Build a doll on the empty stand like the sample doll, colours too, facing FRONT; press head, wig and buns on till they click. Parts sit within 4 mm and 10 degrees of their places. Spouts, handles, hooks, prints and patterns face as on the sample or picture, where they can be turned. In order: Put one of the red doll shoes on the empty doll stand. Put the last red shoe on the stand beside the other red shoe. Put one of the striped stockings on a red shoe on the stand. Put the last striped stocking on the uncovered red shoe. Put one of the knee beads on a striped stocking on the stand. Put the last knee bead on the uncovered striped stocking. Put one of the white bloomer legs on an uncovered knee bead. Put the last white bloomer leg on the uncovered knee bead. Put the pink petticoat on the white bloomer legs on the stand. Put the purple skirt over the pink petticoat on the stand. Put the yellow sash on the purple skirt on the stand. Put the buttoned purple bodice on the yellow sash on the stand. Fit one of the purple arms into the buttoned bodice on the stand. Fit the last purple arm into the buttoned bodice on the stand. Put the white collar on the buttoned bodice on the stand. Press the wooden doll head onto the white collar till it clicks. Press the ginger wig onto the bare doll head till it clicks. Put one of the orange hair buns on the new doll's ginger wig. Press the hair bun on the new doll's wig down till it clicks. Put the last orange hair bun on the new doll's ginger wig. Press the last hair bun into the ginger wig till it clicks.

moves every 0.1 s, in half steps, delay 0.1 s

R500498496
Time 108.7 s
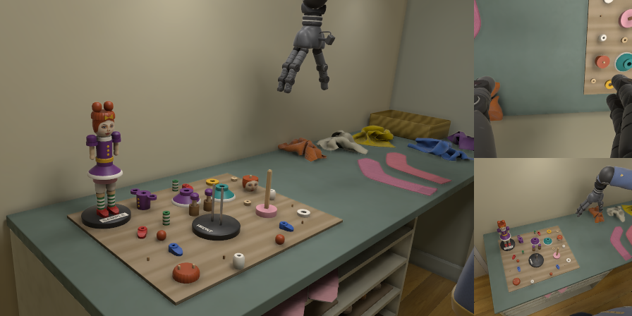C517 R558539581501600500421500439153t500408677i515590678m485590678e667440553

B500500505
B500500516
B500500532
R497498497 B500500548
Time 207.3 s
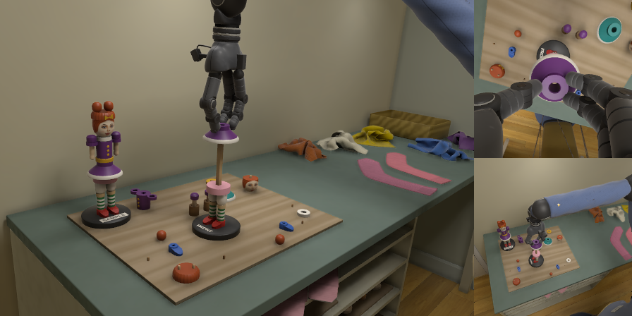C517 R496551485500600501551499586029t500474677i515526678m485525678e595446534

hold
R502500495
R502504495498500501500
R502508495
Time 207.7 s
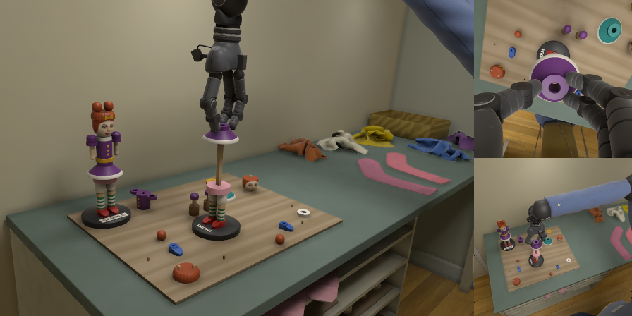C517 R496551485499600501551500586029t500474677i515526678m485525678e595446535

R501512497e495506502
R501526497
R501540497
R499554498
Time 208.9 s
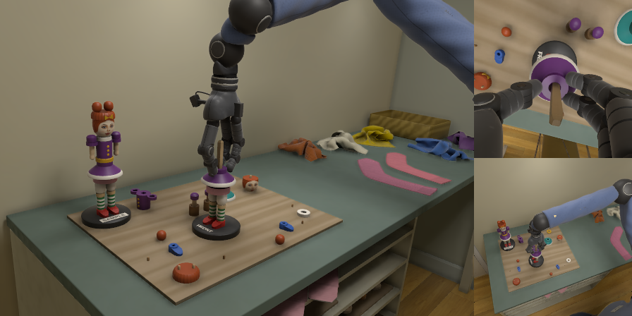C517 R496578485499600500551500586029t500474677i515526678m485525678e587459542

Rt500499500i500501500m500501500
Rt500498500i500502500m500502500
Rt500497500i500504500m500504500
Rt500496500i500504500m500505500
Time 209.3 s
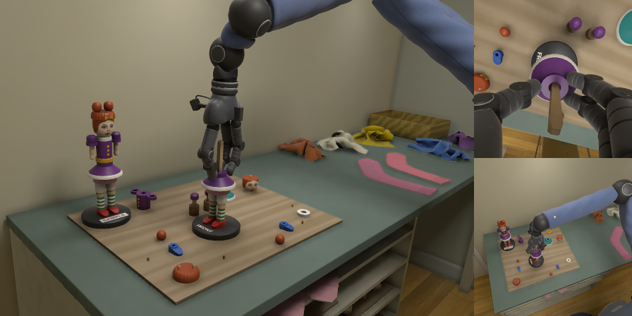C517 R496579485499600500551501586033t500472677i515528678m485527678e587460542

Rt500494500i500505500m500505500
Ri500503500
hold
hold
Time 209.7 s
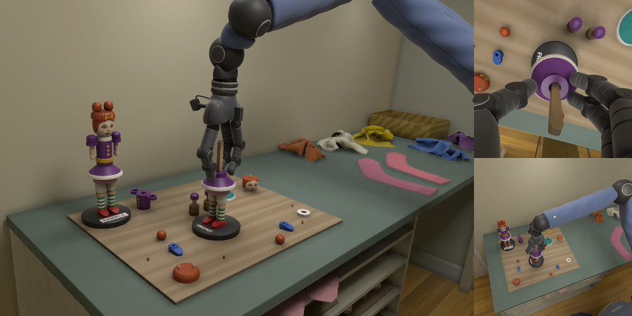C517 R496579485499600500551501586044t500466677i515532678m485532678e587460542

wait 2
Rt500497501i500503501m500503501
Rt500483504i500517504m500517504
Rt500467505i500534504m500535505
Rt500453501i500550500m500550500
Rt500460497i500539497
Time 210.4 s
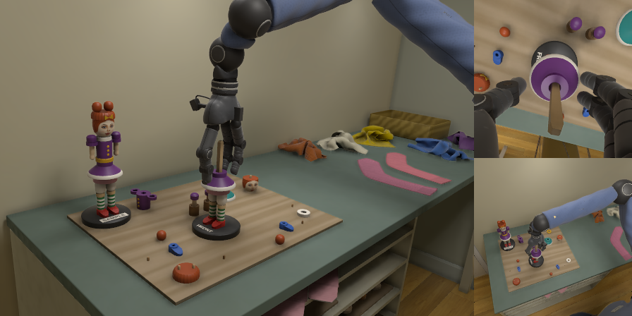C517 R496579485499600500551501586089t500444682i515555683m485555683e587460542

Ri500527495m500527495
Rt500486495
hold
hold
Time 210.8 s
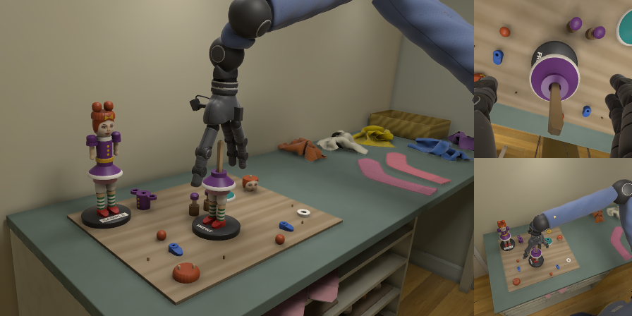C517 R496579485499600500551501586153t500410677i515589679m485589679e587460542

R493482510t500499500
R482472523500498500500t500505501i500497500m500496500e503488492
R465484546500496500500t500513501i500489500m500489500
R453508562t500512500i500489500m500489500
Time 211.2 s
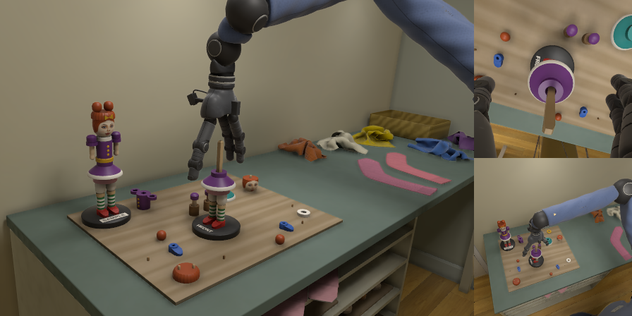C517 R493576488499600500551501586153t500410677i515588679m485588679e588459542

R446524572500496500500t500510499i500490499m500490499
R444526572t500507499i500490499m500490499
R449526573502496499500t500506499i500490499m500490499
R456528574503496501500t500506500i500488500m500489500
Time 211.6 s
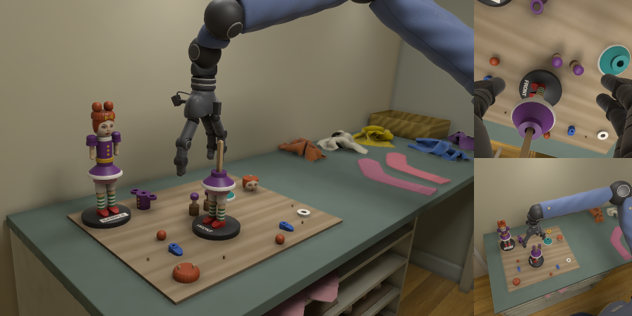C517 R482581504500600499548501588127t500424677i515573678m485573678e584463542

R464530577503496501500t500507500i500488500m500488500
R473532584501496502500t500508500i500487500m500487500
R487536584t500508500i500488500m500488500e492550536
R498536584501496502500t500508500i500488500m500488500e500550544
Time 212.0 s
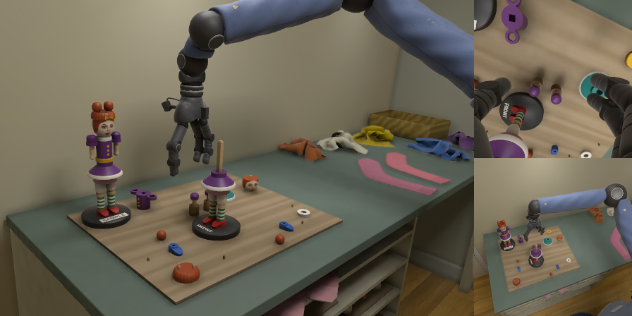C517 R475588521500600499545501589105t500432677i515559678m485559678e581469544

R510538583503496501500t500508500i500488497m500488497e509540544
R520536581503496501500t500509500i500488493m500488493e514542553
R532538578t500510500i500488488m500488488e521550563
R538540577500496500500t500510500i500488485m500487485
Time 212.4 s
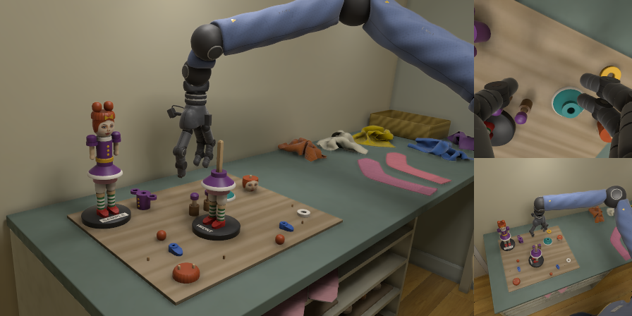C517 R477597538500600500543500590080t500442677i515543673m485544673e583477554

R542538576t500510499i500496493m500496493
R540536572502496499500t500512491i500496494m500496494
R540536567t500512486e530544553
R535538561t500512484e528552553
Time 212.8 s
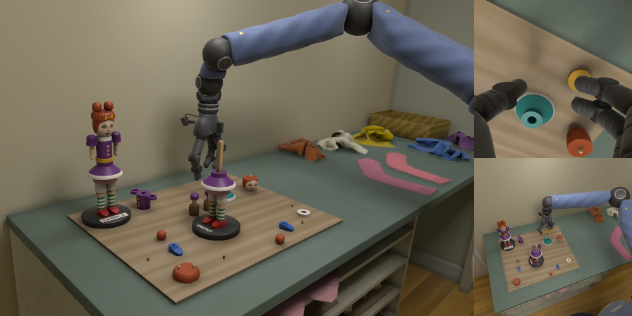C517 R485605554500600500541500591057t500456672i515535662m485535662e590483565

R527536547500498500500t500509494
R516528526t500508500i500493497m500493497
R508514508t500498501i500500499m500500499
R502502499503498501500t500500498i500498499m500498499
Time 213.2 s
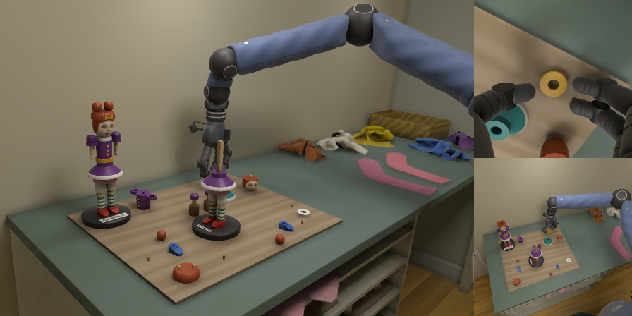C517 R490612563500600499540500592041t500467663i515531659m485531659e595490574

R501496497t500505496i500496499m500496499
R501496497500500500500t500500497i500502501m500502501
hold
hold
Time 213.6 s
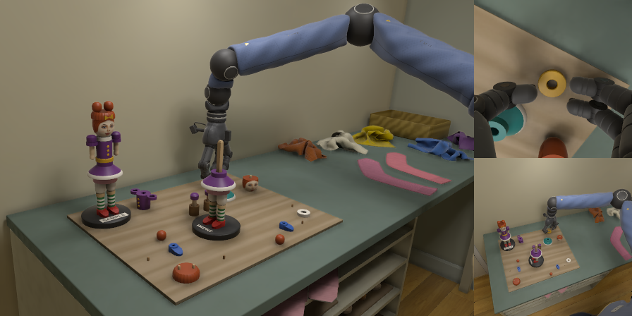C517 R490613563500600500539500592039t500468659i515530659m485530659e595490574

R500510496
R499520494
R500524496
R498516496
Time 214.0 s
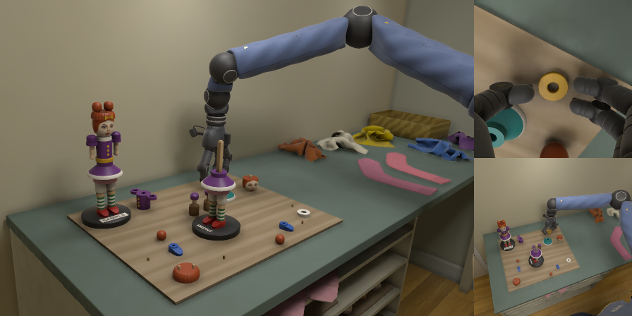C517 R490616563500600500539500592045t500466659i515533660m485533660e594492574

R501508497
hold
hold
Rt500502500i500496500m500496500
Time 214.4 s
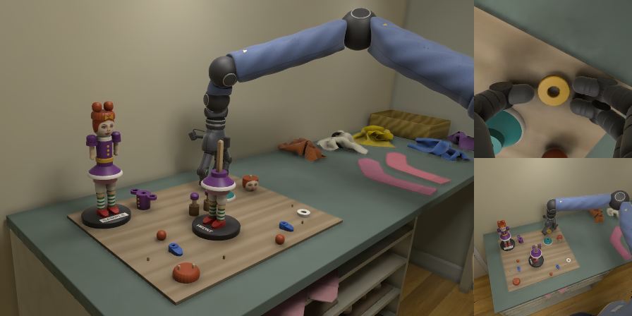C517 R490618563500600500539500592045t500466659i515533660m485533660e594493574

Rt500510500i500490500m500490500
Rt500507500i500495500m500495500
Ri500495500m500495500
Rt500498500i500499500m500499500
Rt500499499i500498499m500498499
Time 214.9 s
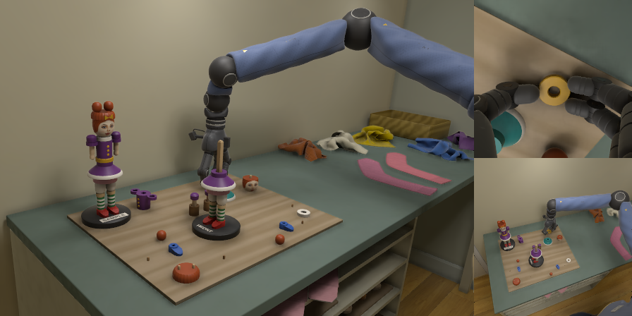C517 R490618563500600500539500592032t500472659i515527660m485526660e594493575

Rt500501498i500497499m500497499
Rt500504498i500496499m500496499
Rt500503499m500497499
hold
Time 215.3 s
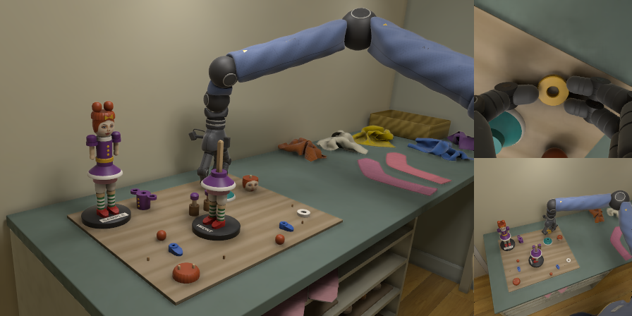C517 R490618563500600500539500592032t500471658i515525660m485525660e594493575

hold
R500480496
R502460490
R505440472
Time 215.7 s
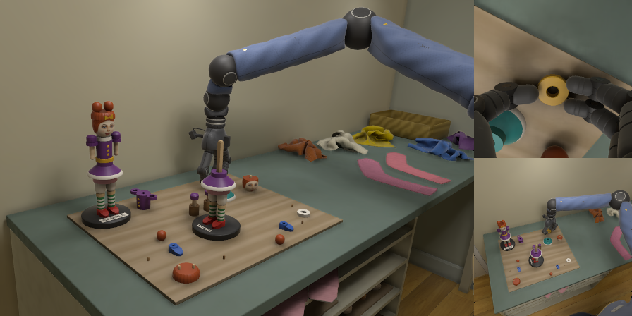C517 R490616562500600500539500592032t500471658i515525660m485525660e594493574

R508428448500498500500
R511422430m500497499
R512420423
R512422418t500504499i500496499m500496499
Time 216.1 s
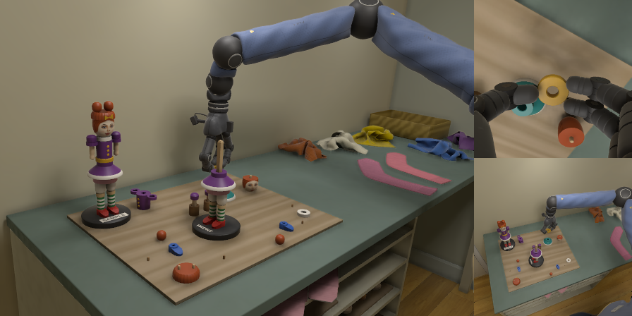C517 R492601552499600500538500592032t500471658i515525660m485525660e596485572

R514422417
R513424416499498498500e497456469
R513424416
R512426414e497454464
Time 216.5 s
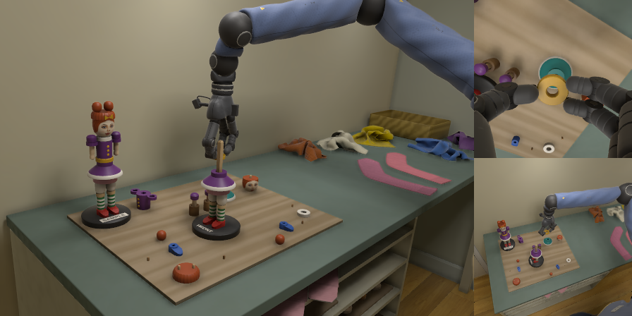C517 R494586535500600500538500593031t500471659i515525660m485524660e598475567

R514428413e501438452
R515428410500498500500e501436447
R514430408e500452454
R514436408e494466461
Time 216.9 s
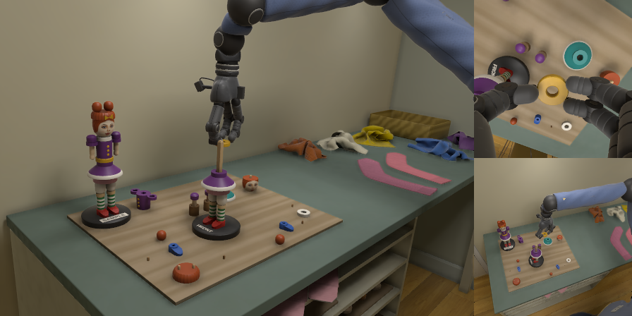C517 R497571517499600501537500593031t500471659i515525660m485524660e599462558

R514438408e497454449
R514438407499498498500e501442438
R515440404e498452442
R514456408e493474459
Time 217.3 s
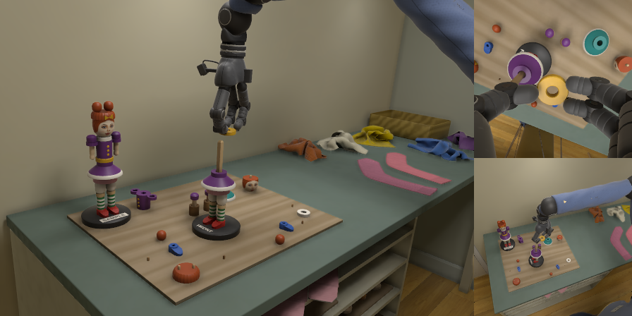C517 R500559498500600501536499593031t500471659i515525660m485524660e599452547

R512478423e488492473
R509504450497498499500e486504489
R504518474e486512502
R501516493
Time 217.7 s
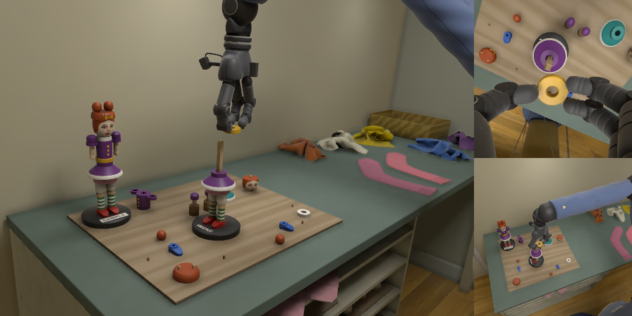C517 R502556485500600500536500593031t500471659i515524660m485524660e598447540

R501506497
hold
hold
R484498498499500503500
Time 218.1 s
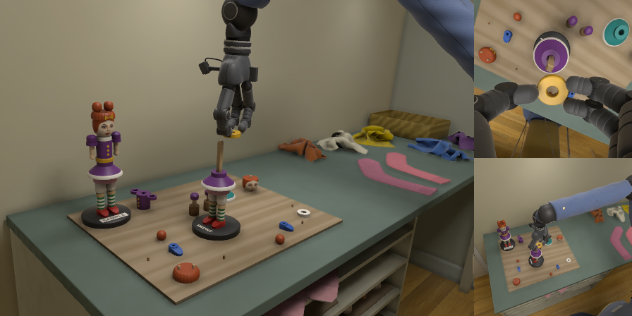C517 R502557485500600500536500593031t500471659i515524660m485524660e597449541

R470502500498500505500
R469508503501500506500
R478510501500500504500
R490506498
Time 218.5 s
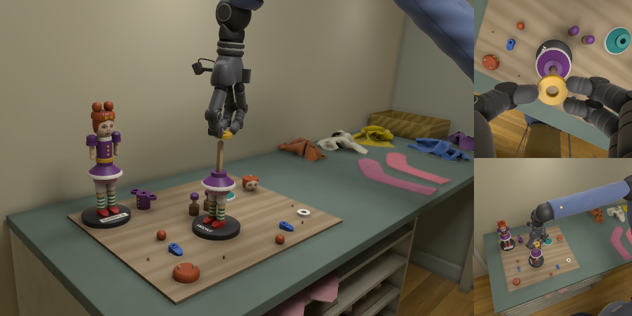C517 R497559485497600499536502593031t500471659i515524660m485524660e595450541

hold
R501498497501500502500
hold
hold
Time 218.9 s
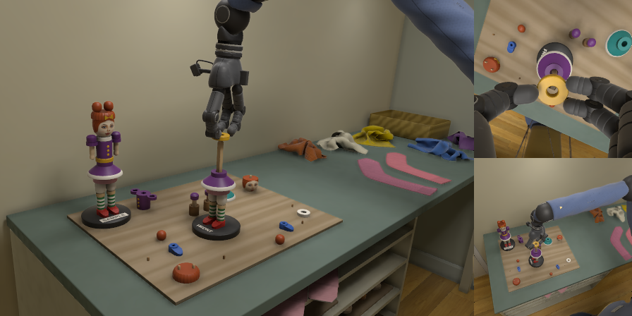C517 R496560485496600499535503593031t500471659i515524660m485524660e594451541

R501500497
R501504497
R502506499
R502510499
R501520497
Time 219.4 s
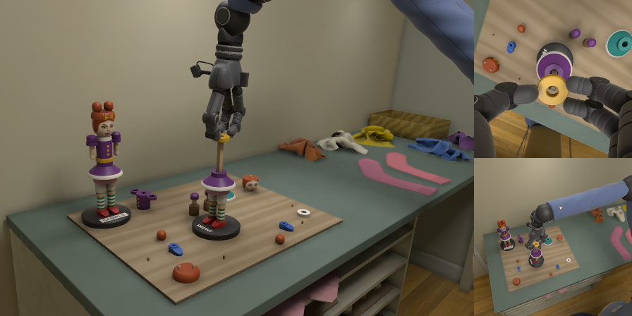C517 R496561486496600499535503593031t500471659i515524660m485524660e594452542

R500534496
R501546497
R501554497
R501554497
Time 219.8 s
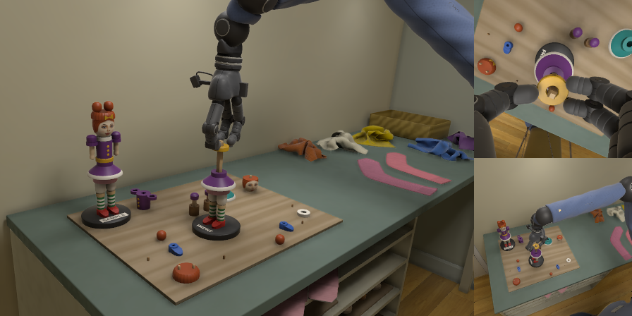C517 R496568486496600499535502593031t500471659i515524660m485524660e592455543

R501548497
R501534497
R501522497t500503498m500498499
R501508497t500501500i500499500m500499500
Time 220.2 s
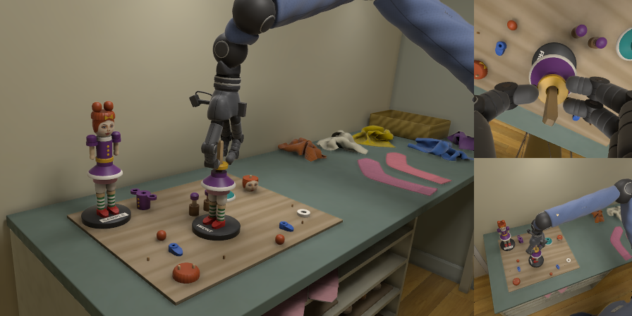C517 R496578486496600499536502593031t500471659i515524660m485524660e589461545

Rt500499500i500501500m500501500
R501498497t500498500i500502500m500502500
Rt500496500i500504500m500504500
Rt500495500i500507500m500507500
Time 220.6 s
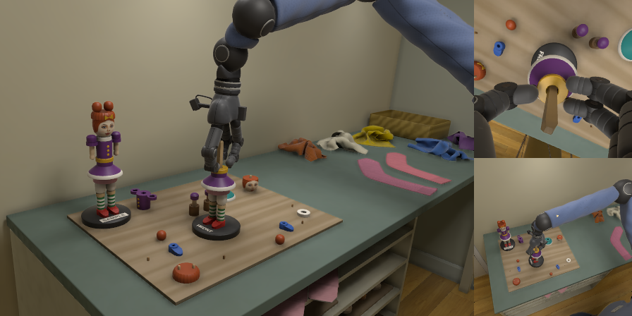C517 R496579486496600499535503593033t500470659i515525660m485525660e588461546

Rt500497500
hold
hold
hold
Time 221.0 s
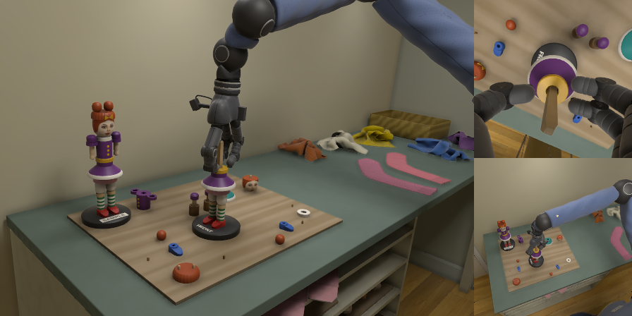C517 R496579486496600499535503593043t500466659i515532661m485531660e588462546

R488484503502498499500
R471476513502496499500m500501500
R443492529502496499500e475504474
R421520543501494497500e458524468
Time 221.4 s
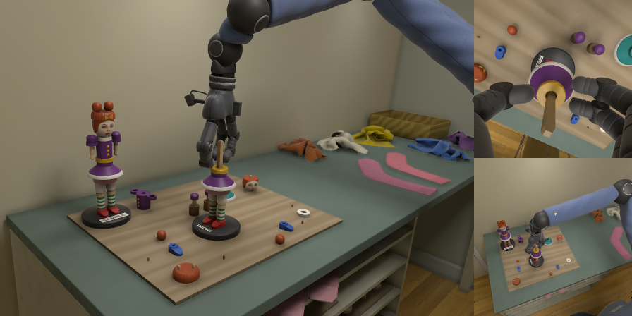C517 R492577488497600499534502594044t500466659i515532661m485532660e588461544

R411538550501494497500e446538467
R411544550502494499500e442546467
R412546549503494501500e442548467
R416548548503494501500e440554463
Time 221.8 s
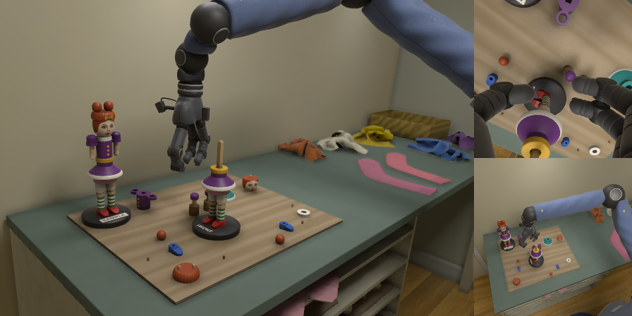C517 R473585498499600499530501595044t500466659i515532661m485532660e578466537

R415550546503494501500e438560457
R417554545503494501500e438568457
R424554540503494501500e440582467
R436550534e445584474
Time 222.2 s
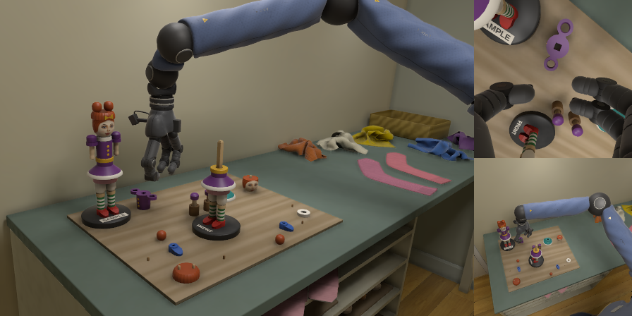C517 R456596508500600500525500597044t500466659i515532661m485532660e566478528

R458544525503498501500
R475532513503496501500
R491516504
R497504499501500502500
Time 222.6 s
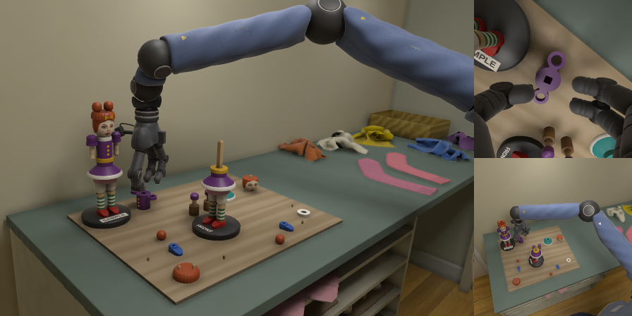C517 R448604513501600500523500597044t500466659i515532661m485532660e557490524

hold
hold
R496514491
R491528484
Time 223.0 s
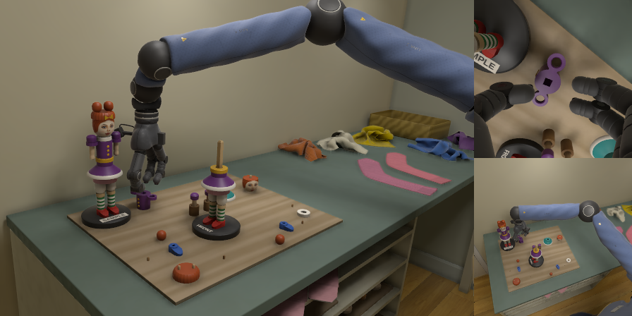C517 R447605513500600500523500597044t500466659i515532661m485532660e557490524

R492542486e480548494
R497544493e484554507
R501538497e490546511
R504524498
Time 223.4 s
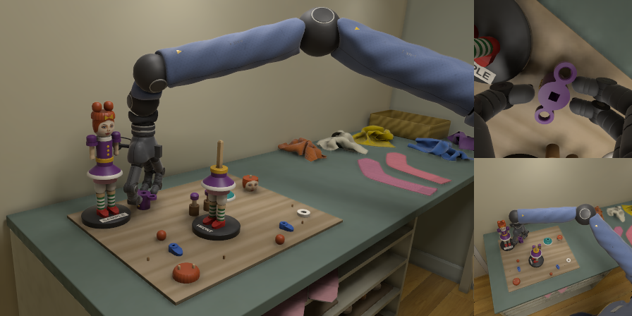C517 R446614511500600500523500597044t500466659i515532661m485532660e555497524

R504510498
hold
hold
Rt500510500i500491500m500491500
Rt500513500i500488500m500488500
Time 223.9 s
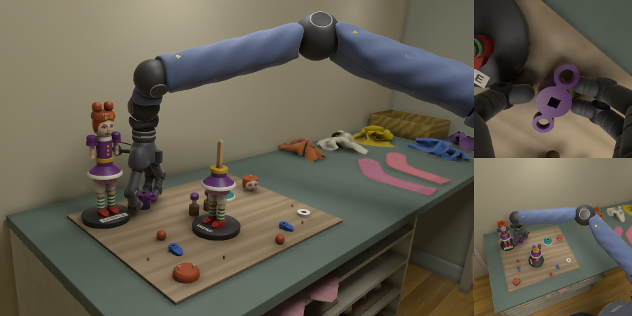C517 R446616511500600500523500597044t500466659i515532661m485532660e554500525

R501498497t500508500i500492500m500492500
Rt500500499i500500499m500501499
Rt500501497i500499497m500500498
Rt500504497i500497497m500498498
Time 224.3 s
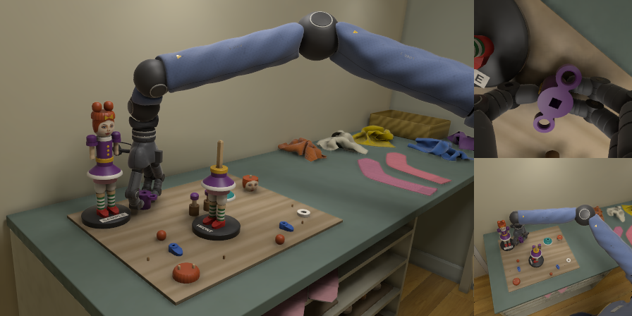C517 R446616511500600500523500597031t500473659i515526661m485526660e554500525

hold
Rt500505499i500495499m500496499
Rm500496499
hold
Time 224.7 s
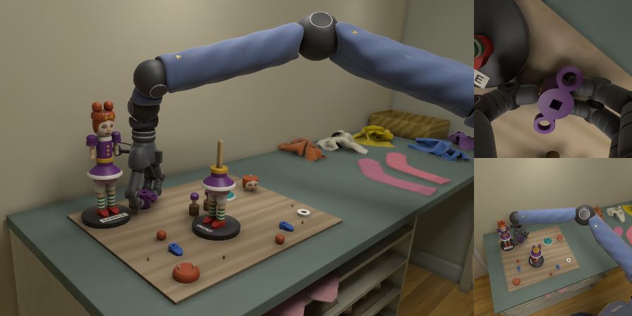C517 R446617511500600500523500597029t500474658i515526660m485525659e554500525

Rt500505498i500494498m500496499
R501488497500502500500
R503470497
R516448497500502500500
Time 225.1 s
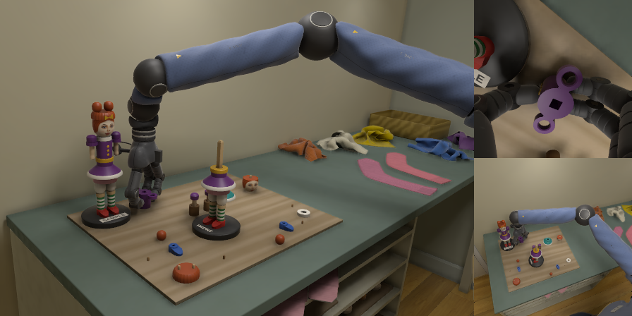C517 R446615511500600500524500597028t500474658i515525660m485525660e554500525

R537432495500502500500
R557420495500504500500
R569414494
R574414494
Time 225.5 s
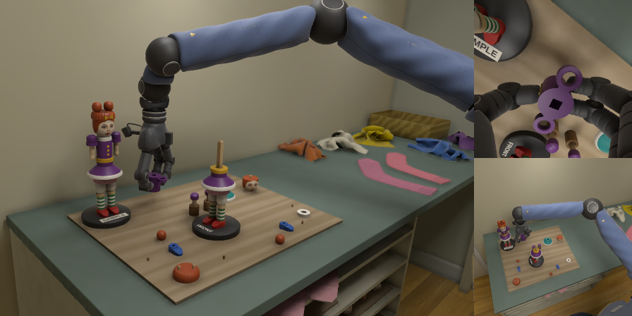C517 R454601511499600500526500597028t500474658i515525660m485525660e561490530

R575416491499504498500
R575416487
R573416483499504498500
R574416474499504498500
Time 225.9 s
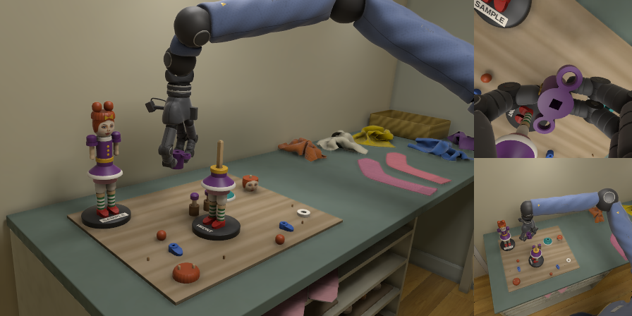C517 R469584509499600500528500596028t500474658i515525660m485525660e573476540

R572418466e552428499
R571420458501504497500e549426487
R569422448501504497500e544440490
R566428441499506498500e538452492
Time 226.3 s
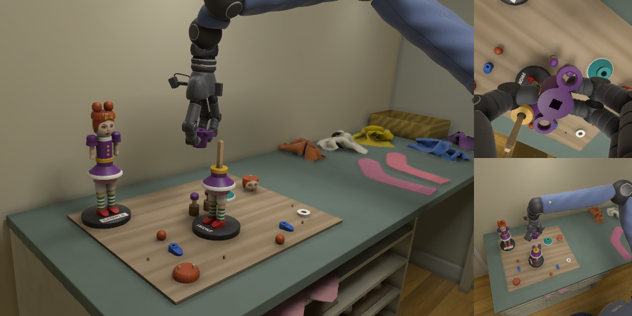C517 R484568502499600501531499595028t500474658i515525660m485525660e586461542

R562430438e542438475
R559440435499504498500e537444471
R556456434499504498500e527464482
R543482448498504496500
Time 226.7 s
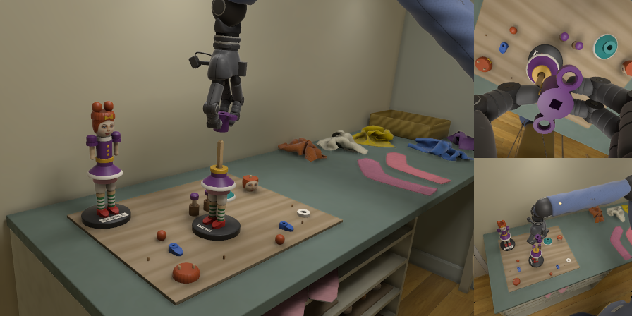C517 R497555490499600501534499594028t500474658i515525660m485525660e596448539

R525508472
R510520487499502498500
hold
R502500495
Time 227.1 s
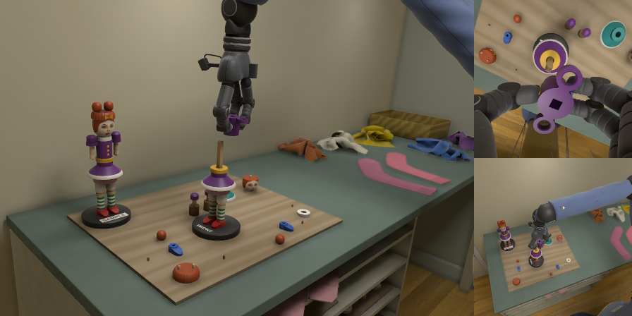C517 R501556485500600501535499594028t500474658i515525660m485525660e597448539

hold
hold
hold
R484502498500498500500
